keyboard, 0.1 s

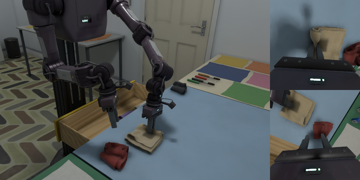R -71 513 739, 19 97 -15, -7 -14 -99, 42. L 84 619 828, -6 98 -20, -55 -20 -81, 9. Base. Camera 1425, 1 45 90, 100 -2 0

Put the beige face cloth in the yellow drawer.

L> a1 r12 w2 k1 e1 x4
